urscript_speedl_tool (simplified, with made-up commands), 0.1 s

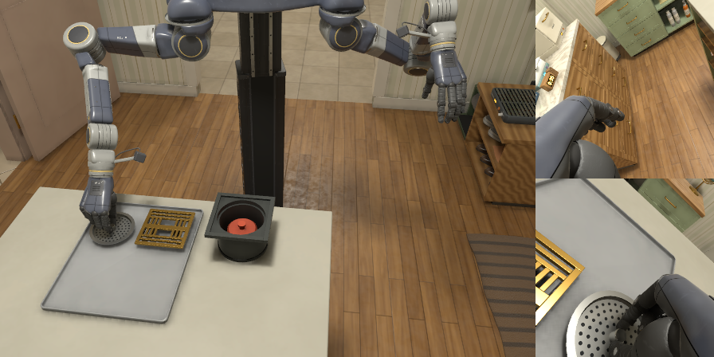R -423 877 846, 1 100 -1, -9 0 -100, 3, tips 15 33 124, 16 59 126, 7 44 70, -10 40 62, -21 39 55. L 425 624 1023, 0 100 0, -13 0 99, 96, tips 15 12 123, 21 -106 124, 4 -106 125, -13 -107 122, -28 -104 102. Base. Camera 904, -1 65 76, 100 1 0

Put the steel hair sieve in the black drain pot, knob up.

right: speedl(in_tool([0.023, 0.003, -0.180, 0.00, 0.00, 0.00]), a=5)
right: rq_move(255)
right: set_thumb([0.000, 0.000, 0.000])
right: set_index([0.000, 0.000, 0.000])
right: set_middle([0.000, 0.001, -0.017])
right: set_ring([0.001, -0.001, -0.018])
right: set_little([0.000, 0.000, 0.000])
left: speedl(in_tool([0.000, 0.000, 0.000, 0.00, 0.00, 0.00]), a=5)
left: rq_move(0)
left: set_thumb([0.000, 0.000, 0.000])
left: set_index([0.000, 0.000, 0.000])
left: set_middle([0.000, 0.000, 0.000])
left: set_ring([0.000, 0.000, 0.000])
left: set_little([0.000, 0.000, 0.000])
set_base([0.000, 0.000, 0.00])
